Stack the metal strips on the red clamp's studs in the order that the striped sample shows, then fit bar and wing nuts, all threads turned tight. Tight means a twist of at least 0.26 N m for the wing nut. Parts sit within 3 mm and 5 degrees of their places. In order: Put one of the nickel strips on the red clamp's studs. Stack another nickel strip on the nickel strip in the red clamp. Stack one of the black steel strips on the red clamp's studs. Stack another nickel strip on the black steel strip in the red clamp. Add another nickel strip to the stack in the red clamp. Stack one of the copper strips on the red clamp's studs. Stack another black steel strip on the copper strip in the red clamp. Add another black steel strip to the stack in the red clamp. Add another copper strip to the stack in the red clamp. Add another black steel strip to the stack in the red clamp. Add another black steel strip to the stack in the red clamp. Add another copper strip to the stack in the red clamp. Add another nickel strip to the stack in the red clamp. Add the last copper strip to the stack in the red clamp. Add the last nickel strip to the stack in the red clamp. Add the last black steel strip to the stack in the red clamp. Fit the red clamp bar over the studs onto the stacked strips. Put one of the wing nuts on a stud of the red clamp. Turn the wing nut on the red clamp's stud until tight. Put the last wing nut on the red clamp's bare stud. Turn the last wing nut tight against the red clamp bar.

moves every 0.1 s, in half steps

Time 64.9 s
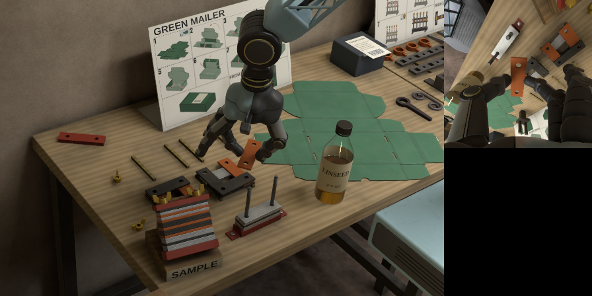C536 R537714541504599510405501532024t500475675i530597676m500522676r470599675e612561517

R529494434500566500500
R527502441499564498500
R517518461499558498500
R510530478500550500500
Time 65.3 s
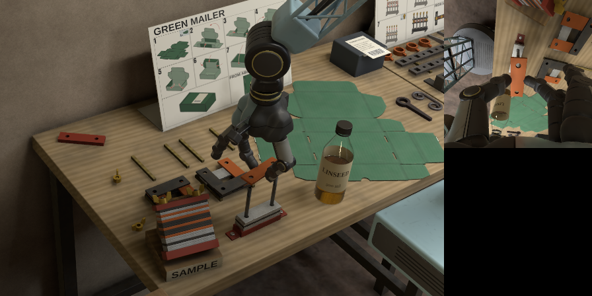C536 R542714530508599507426501568024t500475675i530597676m500522676r470599675e614560511

R504524492500530500500
R501510497498510501500
R500498500
hold
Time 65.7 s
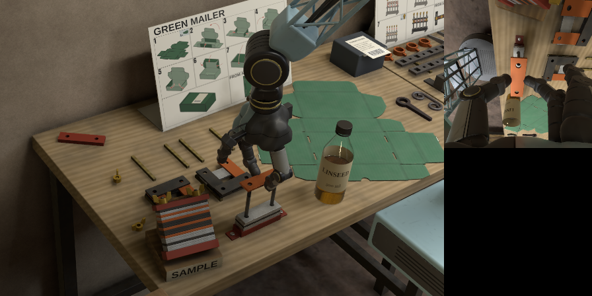C536 R543718528509599506440501580024t500475675i530597676m500522676r470599675e611561512

R500498500500500500500
hold
R501500502
R501502502
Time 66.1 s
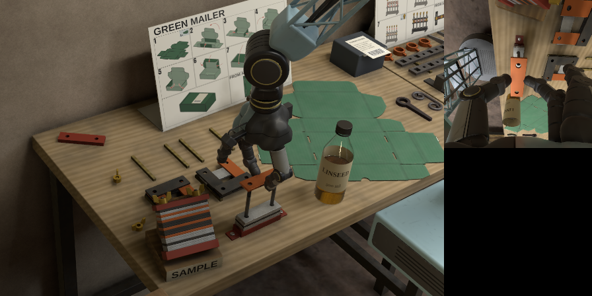C536 R543718528509599506440501580024t500475675i530597676m500522676r470599675e611561512

R503506503
R503510501
R501510502
R500504500
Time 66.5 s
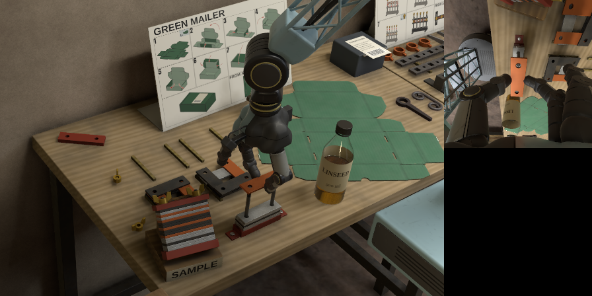C536 R543720528509599506440501580024t500475675i530597676m500522676r470599675e610561512

hold
hold
R500500500
R500504500
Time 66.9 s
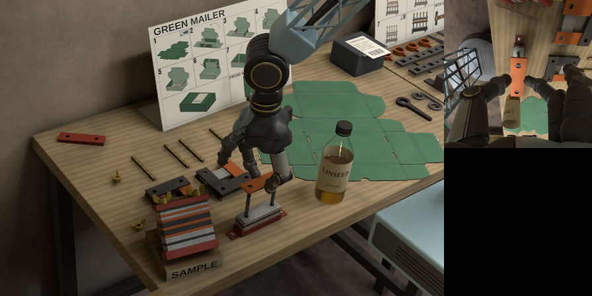C536 R543720528509599506440501580024t500475675i530597676m500522676r470599675e610561512

R500524500
R500550500
R498568501
R500572500
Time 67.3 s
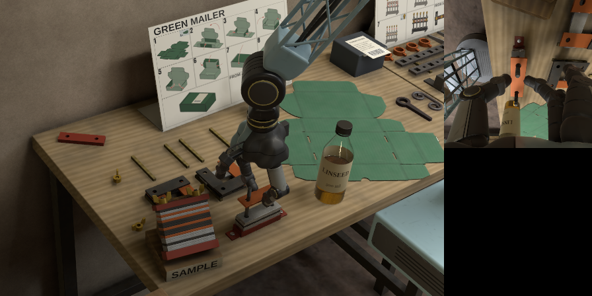C536 R543731528509599505440501580024t500475675i530597676m500522676r470599675e602565514

R502558499
R500540500t500512496m500482493r500499500
R500520500t500504499m500494498
R503508501t500499500m500500501r500501500
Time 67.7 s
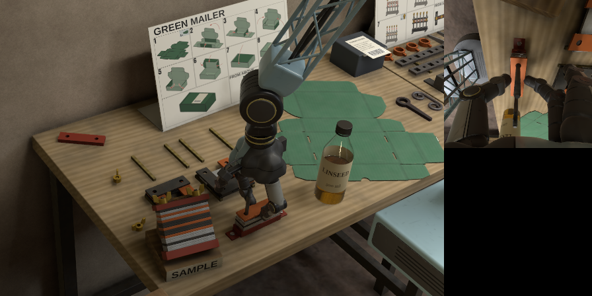C536 R543739528509599505440501580025t500474675i530597676m500523677r470597675e594569515

Rm500501500r500501500
R500498500t500499500
Rm500500499
Rt500498500m500501500
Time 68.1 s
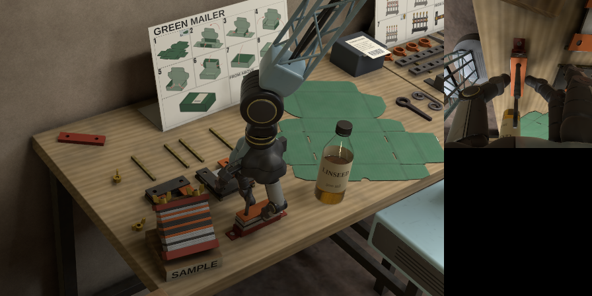C536 R543739528509599506440501580029t500472675i530597676m500524677r470599675e594569515

Rm500501499
R500496500
R500480500i500503498m500501500r500503498
R502458499t500499500i500515491m500503501r500514492
R503428501501502502500i500517490r500519487
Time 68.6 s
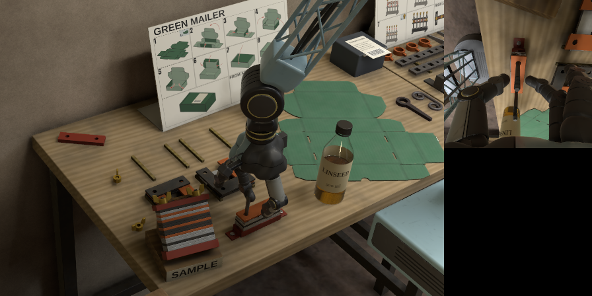C536 R543734528509599506440501580032t500471675i530602673m500526677r470603673e598567514

R501408502t500498500i500516489m500503501r500518487
R491400505499500503500t500498501i500514490
R476410510497500505500i500510492r500508493
R448444521497500505500i500507494r500508494
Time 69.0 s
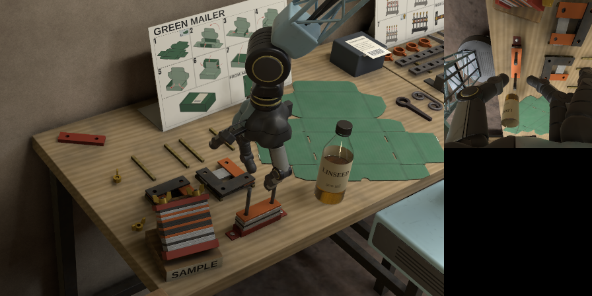C536 R541715529506600505440499580036t500469676i530621660m500528678r470617664e613560512

R422484532499500503500r500507493
R407520537499500503500r500505496
R409536536499500504500i500501499r500504497
R413542537
